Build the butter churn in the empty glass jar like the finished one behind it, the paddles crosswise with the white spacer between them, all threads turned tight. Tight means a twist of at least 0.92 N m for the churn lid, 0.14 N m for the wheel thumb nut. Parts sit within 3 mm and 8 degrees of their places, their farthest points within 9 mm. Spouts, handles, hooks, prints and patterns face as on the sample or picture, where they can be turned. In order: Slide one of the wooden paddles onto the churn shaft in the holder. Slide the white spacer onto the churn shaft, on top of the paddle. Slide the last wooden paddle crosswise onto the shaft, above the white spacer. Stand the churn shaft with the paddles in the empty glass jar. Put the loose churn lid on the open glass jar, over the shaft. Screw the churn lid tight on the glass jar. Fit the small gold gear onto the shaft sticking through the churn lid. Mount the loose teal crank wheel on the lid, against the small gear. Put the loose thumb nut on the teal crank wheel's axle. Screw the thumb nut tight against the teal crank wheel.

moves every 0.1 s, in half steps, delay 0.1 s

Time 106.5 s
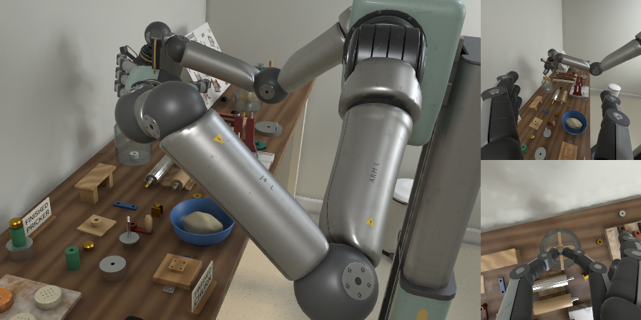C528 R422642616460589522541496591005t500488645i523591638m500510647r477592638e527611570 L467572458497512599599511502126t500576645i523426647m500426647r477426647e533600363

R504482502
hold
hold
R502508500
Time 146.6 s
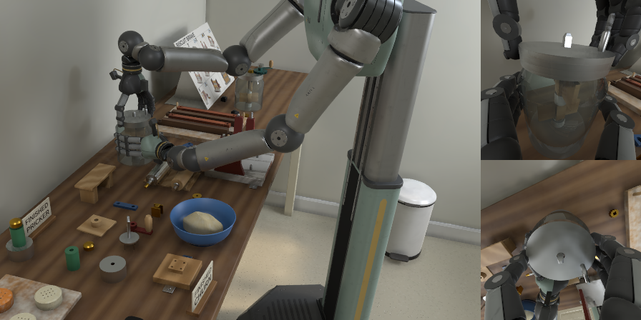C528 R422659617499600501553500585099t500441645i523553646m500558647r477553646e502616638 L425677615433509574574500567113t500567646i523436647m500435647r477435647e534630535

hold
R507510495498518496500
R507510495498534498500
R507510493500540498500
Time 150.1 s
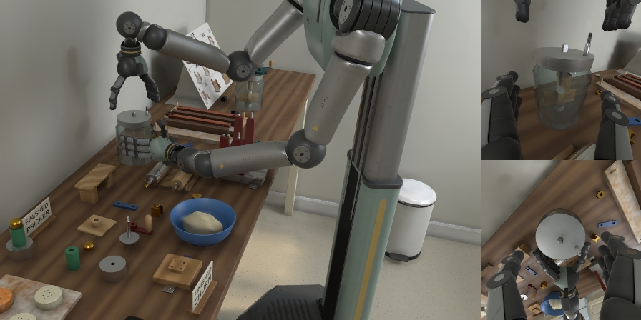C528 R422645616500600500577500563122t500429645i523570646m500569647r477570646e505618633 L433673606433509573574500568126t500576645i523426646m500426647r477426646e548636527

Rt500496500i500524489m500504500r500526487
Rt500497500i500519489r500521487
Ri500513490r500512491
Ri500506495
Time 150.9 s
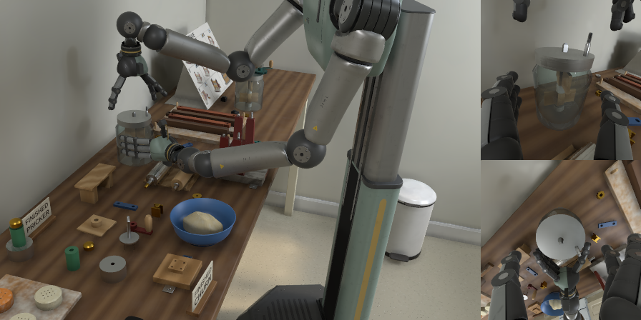C528 R422645616500600500577500563126t500425645i523600632m500574647r477600631e506618633 L433673606433509573574500568126t500576645i523426646m500426647r477426646e548636527

R477504578481480528500t500511500m500490500
R479506592479476534500t500511500m500490500
R490508587489464529500t500509500m500489500
R499508570500452520500t500507500m500489500
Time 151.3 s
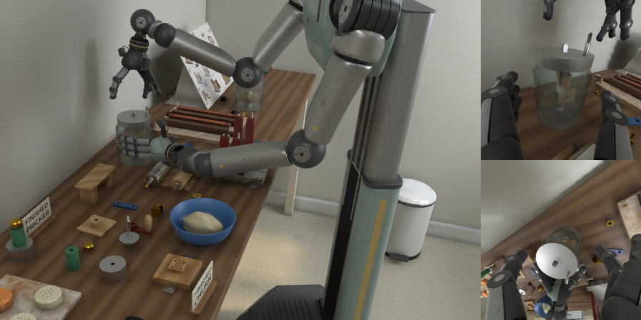C528 R416647634478596484562526574107t500437645i523602629m500561647r477603629e512623633 L433673606433509573574500568126t500576645i523426646m500426647r477426646e548636527

R503506555507446515500t500506500m500489500
R507506551511442513500t500506500m500489500
R513508553513442511500t500507500m500489500
R517510554513444511500t500507500m500489500
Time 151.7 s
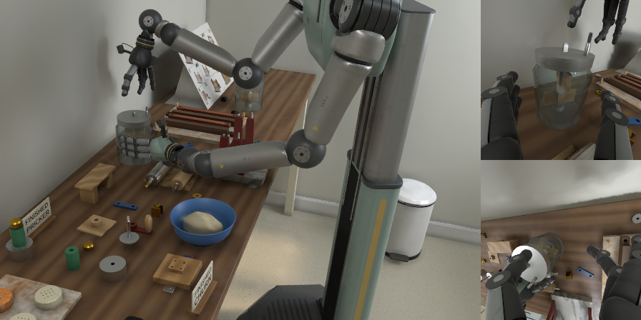C528 R417648646475595480528527592090t500443646i523602629m500550647r477603629e512623631 L433673605433509573574500568126t500576645i523426646m500426647r477426646e548636527

R521514552513442511500t500508500m500489500
R522516546511442511500t500509500m500489500e488490501
R521520538511442511500t500509499m500488499
R521524532511442511500t500509499m500488499
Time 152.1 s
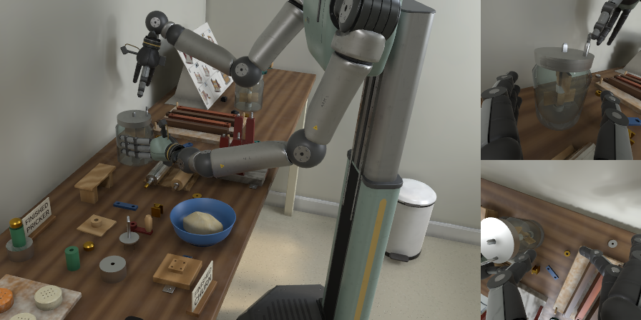C528 R421652657476595478484519597070t500450646i523602629m500538647r477603629e511622632 L433673606433509573574500568126t500576645i523426646m500426647r477426646e548636527

R524534526509442513500t500509500m500495500
R526542521503442514500t500509500m500495500
R529552507499444514500t500510500
R531562495497444514500t500511500
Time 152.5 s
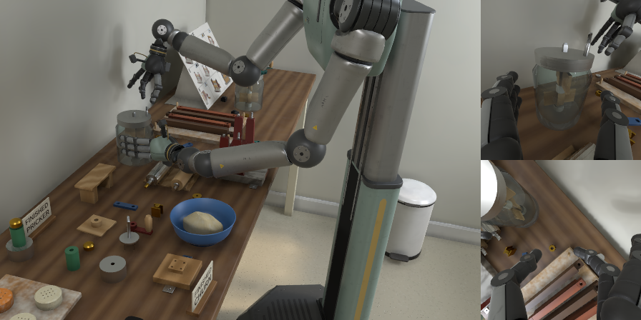C528 R426660663478594473441510580051t500459645i523602629m500528647r477603629e510621631 L433673606433509573574500568126t500576645i523426646m500426647r477426646e548636527

R530574483495442516500t500501500m500497500
R529576475495442516500t500507499i500499502m500487497r500498502
R525566472495450514500t500502500i500500501m500500501r500500501
R522552478495462510500t500505500m500502501
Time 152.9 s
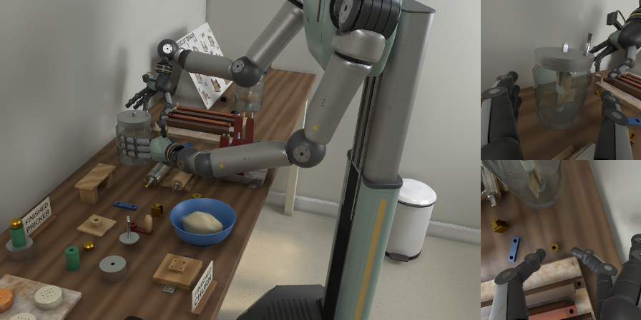C528 R432677659483590459410502543036t500467645i523603629m500521646r477602629e511622631 L433673606433509573574500568126t500576645i523426646m500426647r477426646e548636527

R513530487497476506500t500504500m500506501
R507508495
Ri500501499r500501499
Rm500501500r500502498
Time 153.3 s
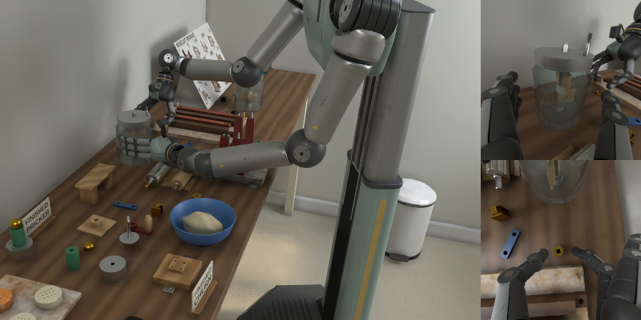C528 R434683656486588455404499529036t500471645i523601630m500525646r477601631e511623633 L433673606433509573574500568126t500576645i523426646m500426647r477426646e548636527

R502498498500500500500
R506516499500480500500
R508538499502458500500
R506548501500462500500e491498573
R506546501500480500500r500503497e496498562
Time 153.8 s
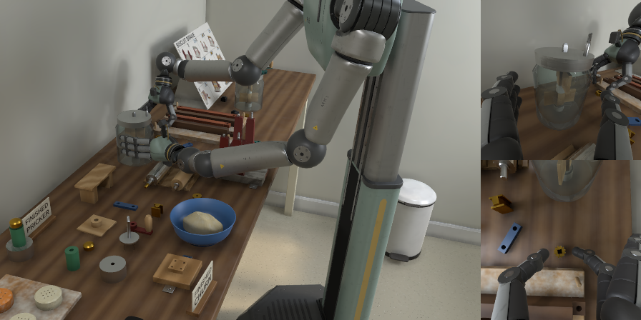C528 R435687656493589454401499514036t500472645i523601630m500526647r477601631e510623639 L433673605433509573574500568126t500576645i523426646m500426647r477426646e548636527

R506530501500492500500e501500536
hold
hold
hold
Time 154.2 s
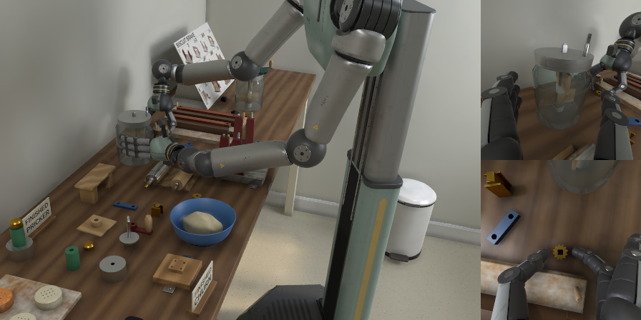C528 R435693656498588453400500504036t500472645i523601630m500526646r477601631e510622647 L433673606433509573574500568126t500576645i523426646m500426647r477426646e548635527

R504510498
R504512496t500500501
R506514497
hold
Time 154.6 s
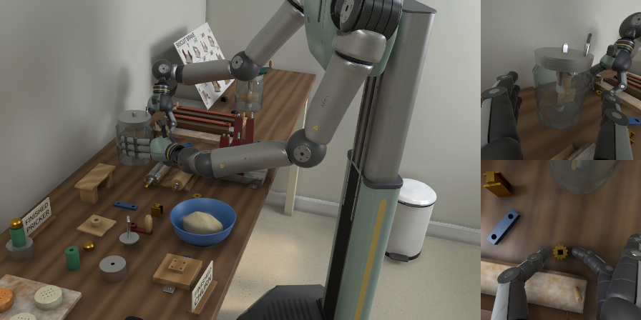C528 R435693656498588453400500504036t500472644i523601630m500526646r477601631e510622647 L433673605433509573574500568126t500576645i523426646m500426647r477426646e547635527

Rm500500501
hold
Rt500501501m500499501r500502498
Rt500505500m500496500
Rt500508500m500492500
Rt500511500m500489500
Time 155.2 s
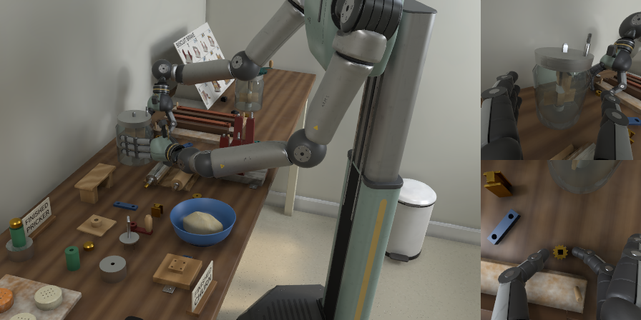C528 R435693656498588453400500504036t500472645i523601630m500526646r477600631e510622647 L433673605433509573574500568126t500576645i523426646m500426647r477426646e547635527

Rt500512500m500488500
Rt500512500m500490500
Rt500512500m500495500
Rt500507499m500496500
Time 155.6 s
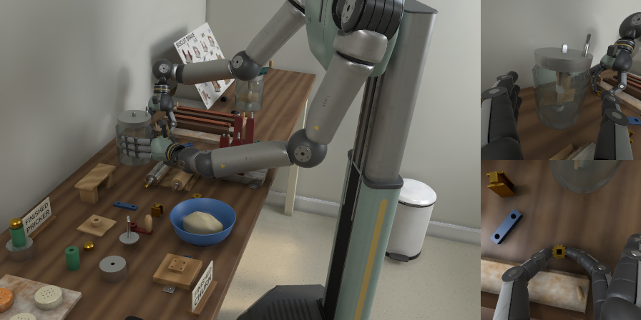C528 R436693656499588453400501504020t500477646i523601630m500514647r477600632e510622647 L434673605433509573574500568126t500576645i523426646m500426647r477426646e547635527

Rt500508499
Rt500509499m500499500
Rt500509497i500501499m500493497r500502498
Rt500517494i500498501m500481491r500499500
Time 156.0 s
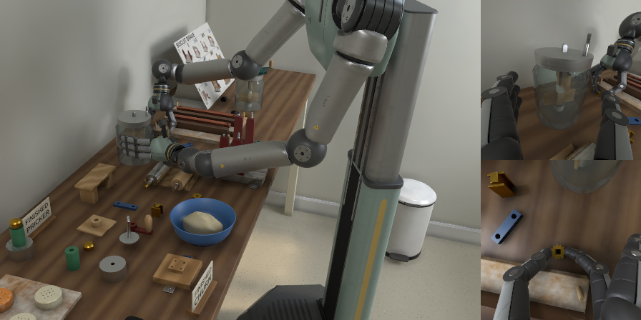C528 R436693656500588453400502504019t500476646i523601630m500513647r477600632e509622648 L433673605433509573574500568126t500576645i523426646m500426647r477426646e547635527

Rt500525489i500495504m500470483r500496503
Rt500527489i500493506m500471483r500494504
Ri500494504r500495504
Ri500496503r500496503
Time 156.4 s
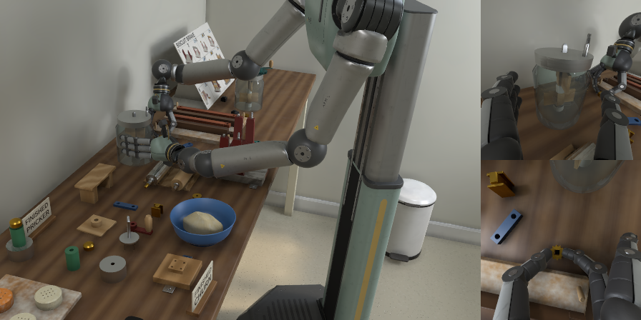C528 R436693656499588453400501504014t500477645i523594637m500509645r477594637e509622648 L433673605433509573574500568126t500576645i523426646m500426647r477426646e547635527

Ri500497502r500496503
R500514496i500495503
Ri500497502
Ri500497502
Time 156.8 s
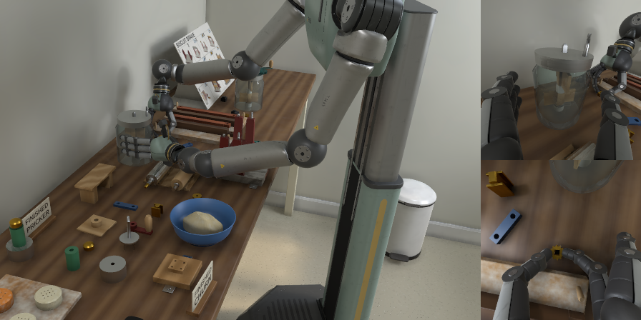C528 R436693656499589454400501504014t500477645i523588640m500509645r477593637e510622647 L433673605433509573574500568126t500576645i523426646m500426647r477426646e547635527

Ri500496502
Ri500498501
R500510496
R498484500i500497501
R495454506504504504500
R492432517522520506500t500521492i500496502m500474486r500497502
